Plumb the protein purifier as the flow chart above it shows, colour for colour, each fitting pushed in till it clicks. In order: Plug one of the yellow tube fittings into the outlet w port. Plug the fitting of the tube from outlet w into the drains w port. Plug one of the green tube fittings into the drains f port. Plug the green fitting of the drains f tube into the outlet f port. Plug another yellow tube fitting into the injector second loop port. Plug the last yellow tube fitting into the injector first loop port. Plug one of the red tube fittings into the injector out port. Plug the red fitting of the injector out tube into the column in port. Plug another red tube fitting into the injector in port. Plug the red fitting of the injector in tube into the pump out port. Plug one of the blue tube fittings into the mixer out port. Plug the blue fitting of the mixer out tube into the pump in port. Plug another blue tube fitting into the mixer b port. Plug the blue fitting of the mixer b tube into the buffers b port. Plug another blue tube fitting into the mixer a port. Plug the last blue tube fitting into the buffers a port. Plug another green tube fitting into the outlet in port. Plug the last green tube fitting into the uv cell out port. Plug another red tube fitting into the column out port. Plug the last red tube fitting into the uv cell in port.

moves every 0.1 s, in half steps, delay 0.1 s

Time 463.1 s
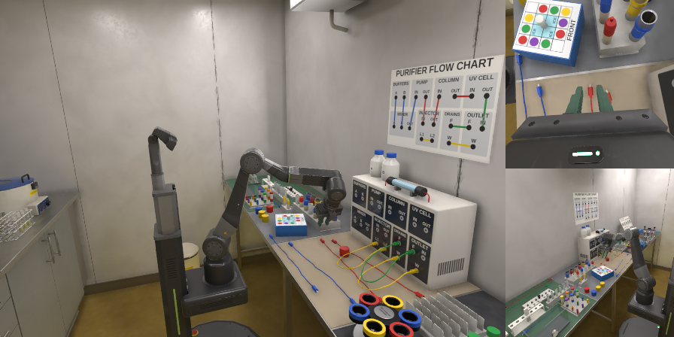C514 R576650574489587549598501522026e497567567

R498518499
R496506499
hold
hold
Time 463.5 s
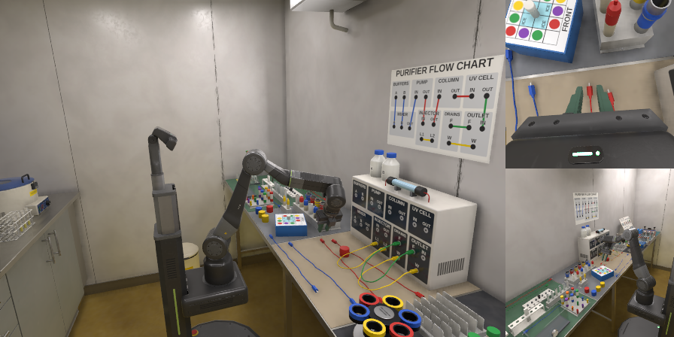C514 R575656574489587549598500522026e499568567

hold
R498512499
R496528499
R497542497
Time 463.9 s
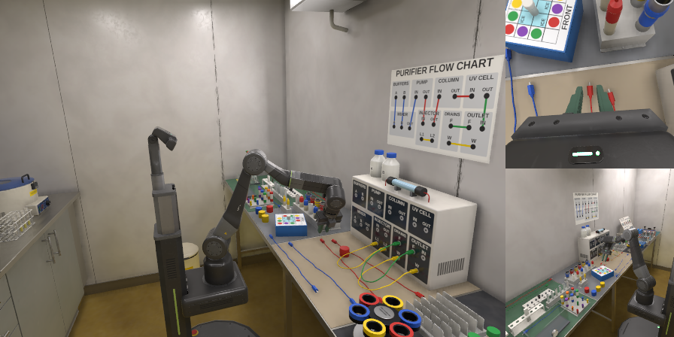C514 R575658573489587549598500522026e499568567

R497546497501500498500
R496542499
R496534501
R496522501
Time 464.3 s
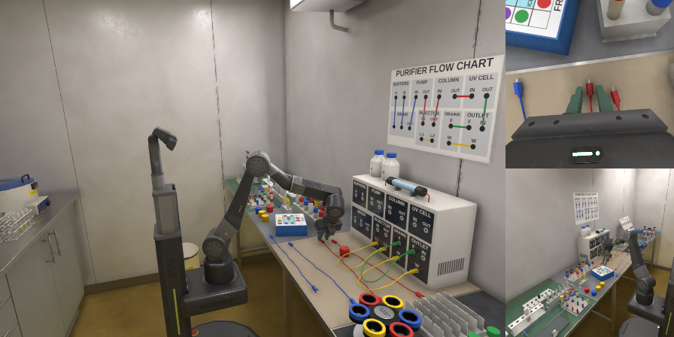C514 R575667573489587549598500522026e502570566

R498510499
hold
hold
R498498501500500500474
hold
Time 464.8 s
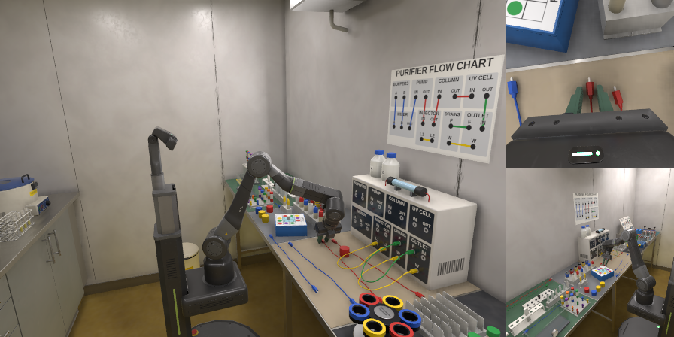C514 R575670573490587549598500522026e503571566

hold
hold
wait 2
R496488501
R490476499
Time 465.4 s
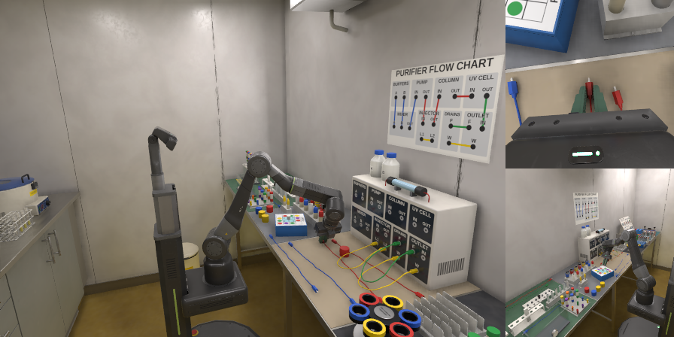C514 R575669573489587549598500522013e503571566

R474462495500502500500
R455454491
R427452488500502500500
R404456488500504500500
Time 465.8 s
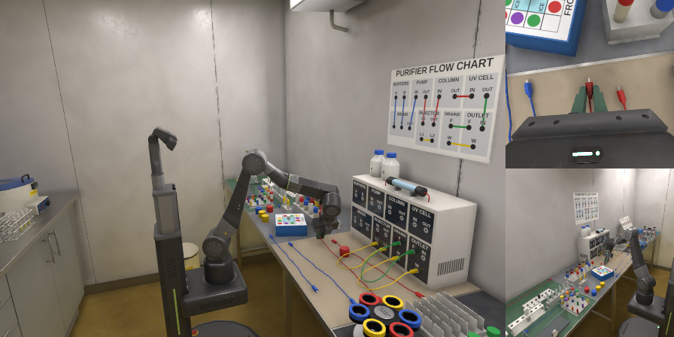C514 R570663572490587549598500521013e496567566

R399456497500508500500
R405454513499510502500
R421448538499514502500
R439442564499520502500
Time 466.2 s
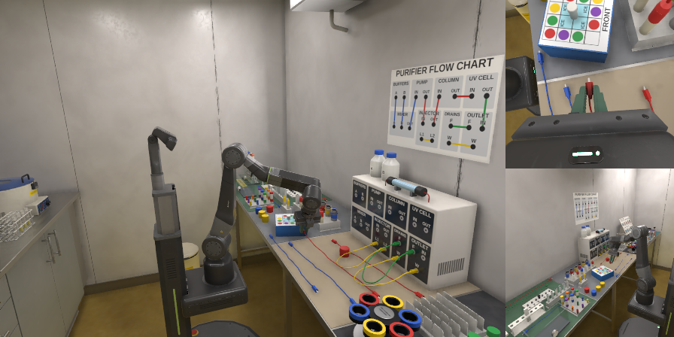C514 R550653571493587550599499515013e475559568

R454436585500524500500
R461432595500526500500
R464432600502526501500
R464434598502526501500
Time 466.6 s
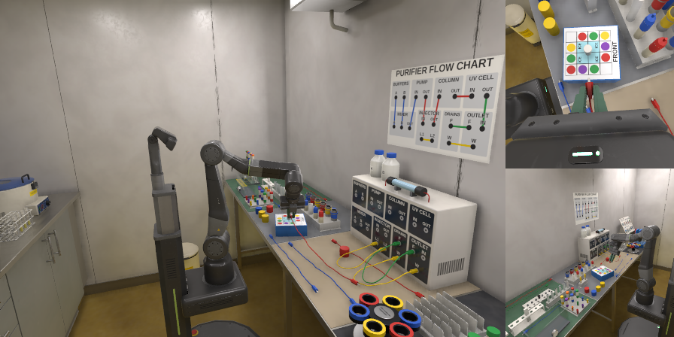C514 R539640587501587549600500498013e451556571

R474438586502528501500
R487444569502528501500
R512462530502528501500
R536480489500530500500
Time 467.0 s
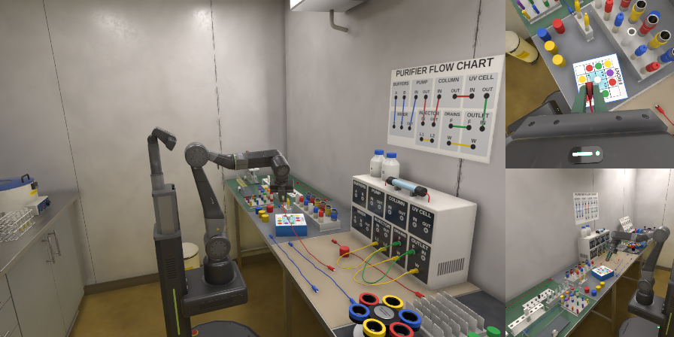C514 R533627606511587548598500478013e435558567

R558498450500530500500
R571508422500532500500
R578516407500532500500
R575516401501532498500
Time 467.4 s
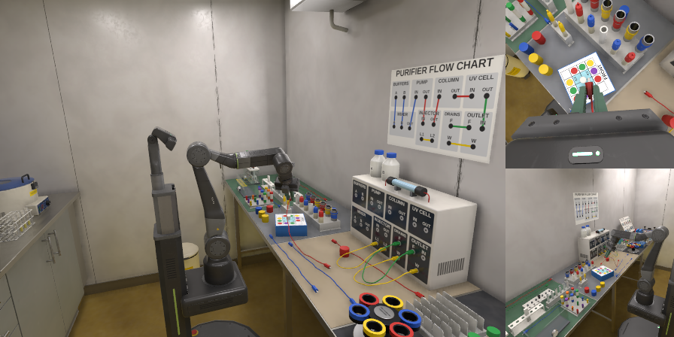C514 R546625595522587545589501454013e442557570

R572518398499534498500
R570516397498534499500
R568518397498534499500
R569518395498534499500
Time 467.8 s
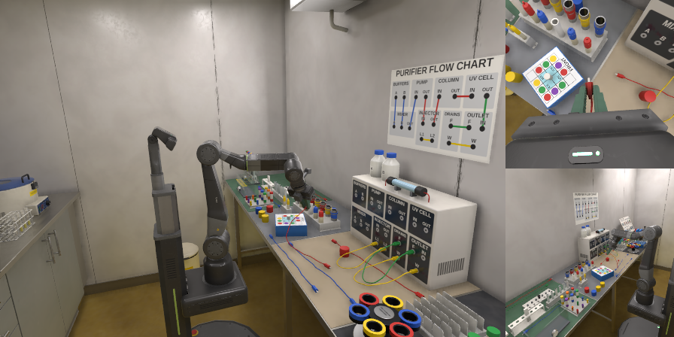C514 R559628576532586539577501436013e452557571

R570516397498534499500
R570516397498534499500
R573516402498534499500
R580516408501532498500
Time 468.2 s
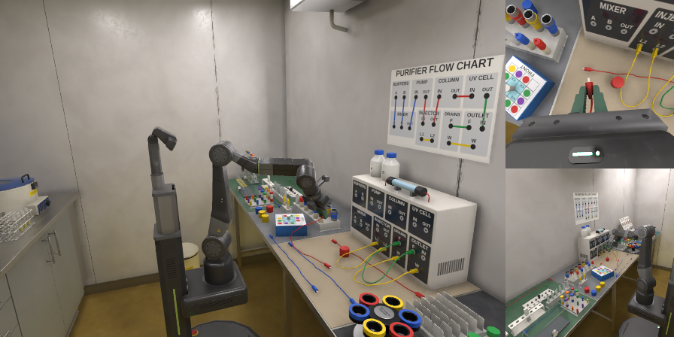C514 R577633551541587528556500417013e470558567

R589514419501528498500
R597514429498526499500
R603514442498524499500
R603518452499522498500
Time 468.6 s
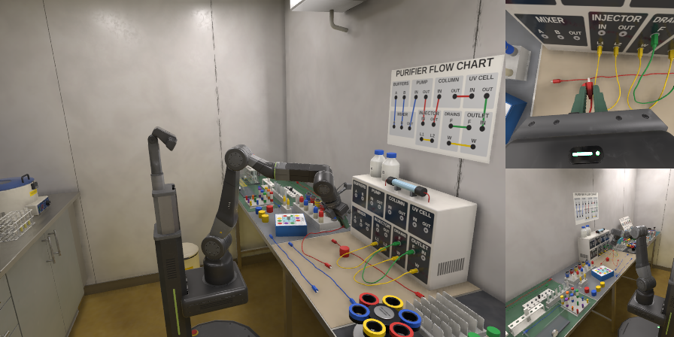C514 R594635536546587520540501408013e484562562

R591522465499518498500
R576526480500512500500
R555524495500506500500
R536520504
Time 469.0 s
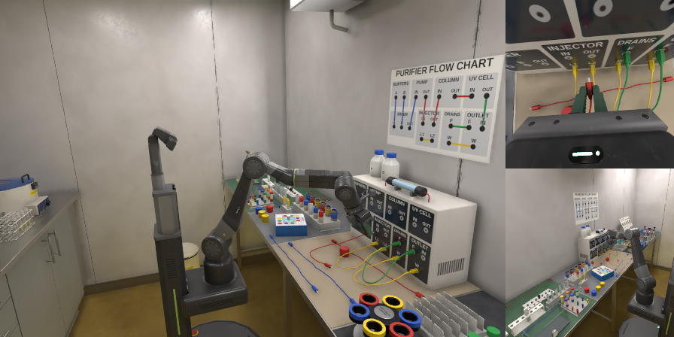C514 R614640528548587514527501404013e502571557

R517508507
R507504504
hold
hold
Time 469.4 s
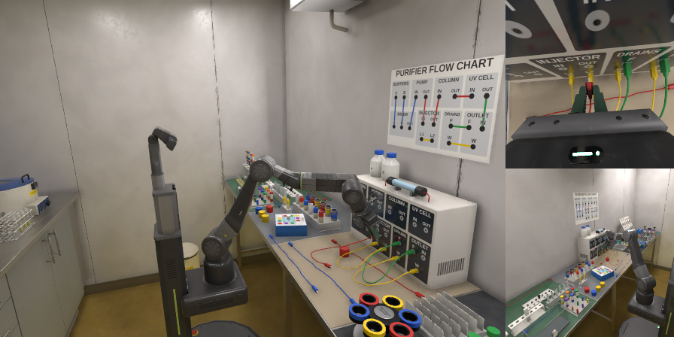C514 R619643528548587514527500404013e507574557

hold
R498498501
R499498502
R508498502498502499500
R513498504
R517498507
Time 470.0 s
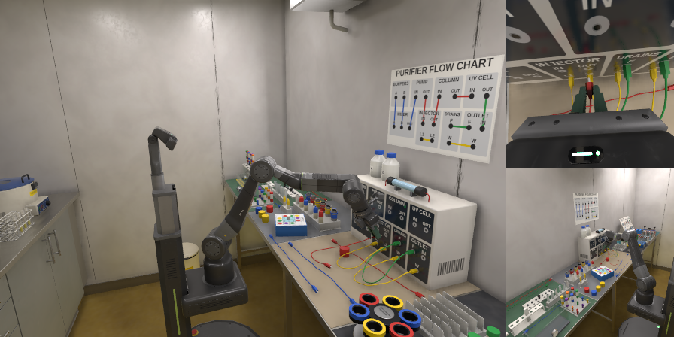C514 R621644529548587513526500403013e508574557

R517498507
R515498506
R513498506
R513498506501500498500
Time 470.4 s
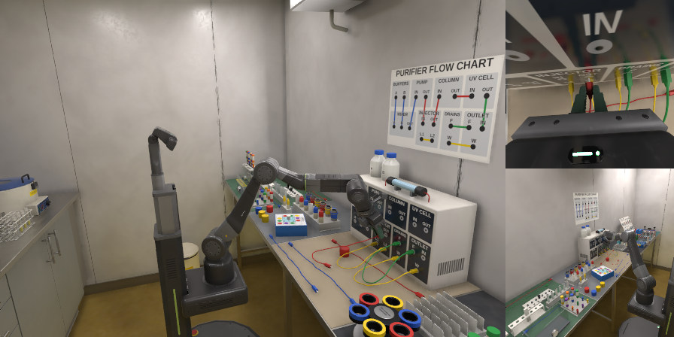C514 R624644530548587512526500403013e511576557

R513498506
R513498506
R517500505499500496500
R521500506500500494500
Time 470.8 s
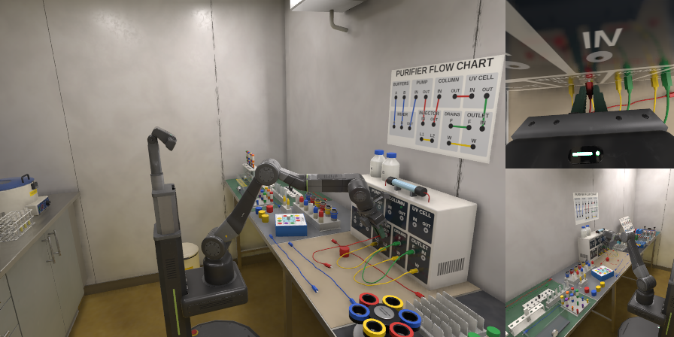C514 R626644530548587513526500403013e513578557

R523500506
R525500507
R527500508502500492500
hold
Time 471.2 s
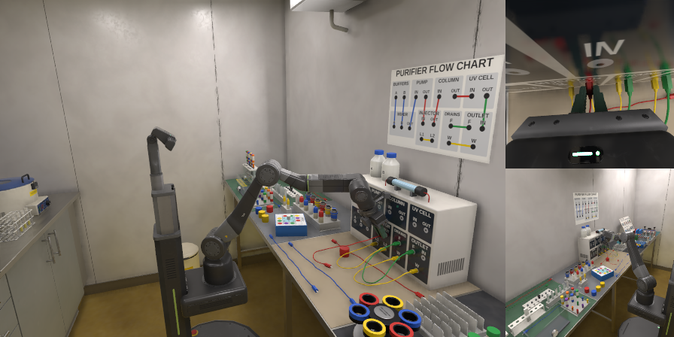C514 R627644530547587513526500403013e514579557

hold
R512500503
R499500502500502492510
R498500501
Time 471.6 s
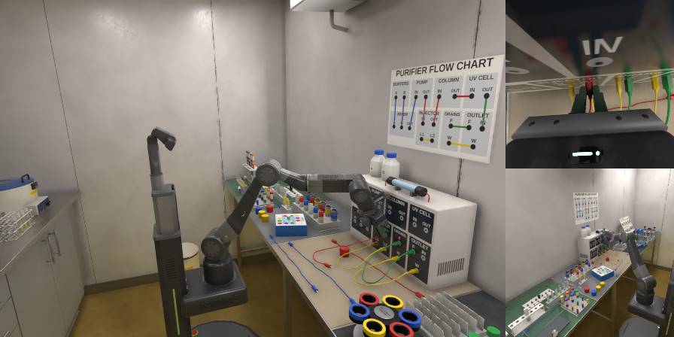C514 R627644530549586513526500403013e514578557

hold
hold
hold
hold
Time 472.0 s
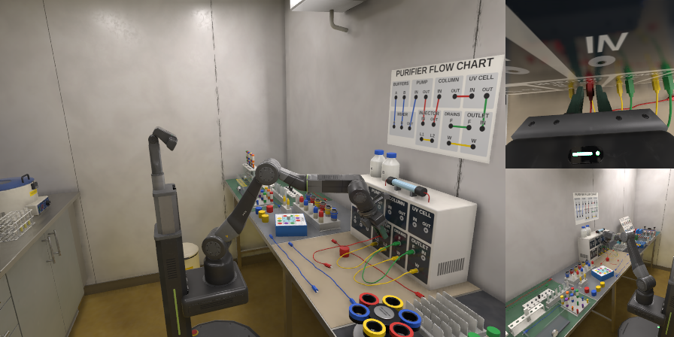C514 R627644530550585513525500403023e512577558

hold
hold
hold
R490488499
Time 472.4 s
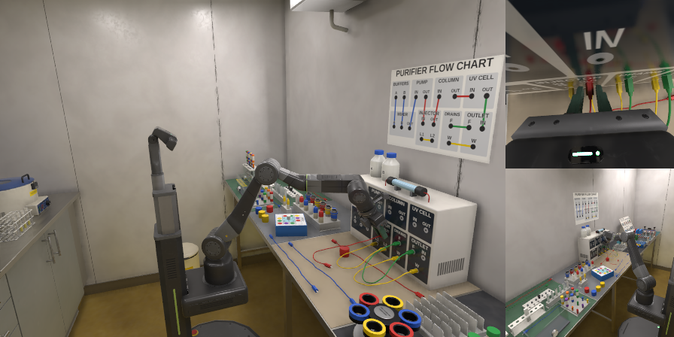C514 R627644530551585513525500403023e512577557

R480478497
R462464494500502500500
R444456491500506500503
R421458486498516499500
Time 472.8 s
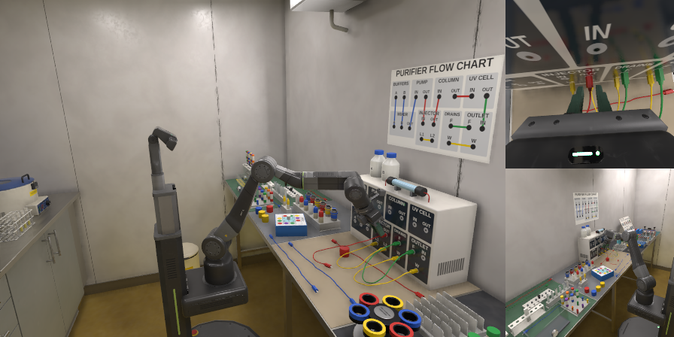C514 R622639529551585513524500403023e508574558

R405468482498526501500
R401478483499538502500
R404488486501546502500
R411494492499550502500
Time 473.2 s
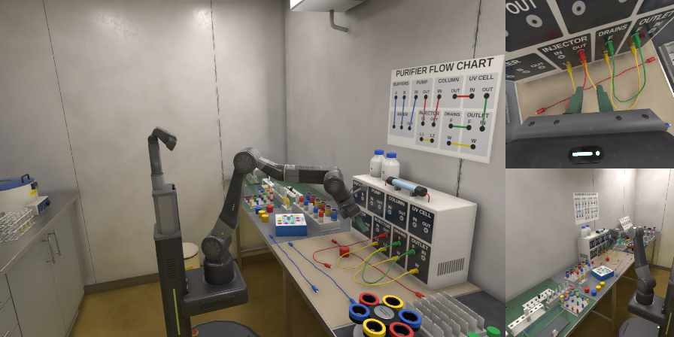C514 R602633525552585500502499400026e491565561

R419496494499554502500
R422496495499556502500
R425498494500556500500
R425500494502556501500
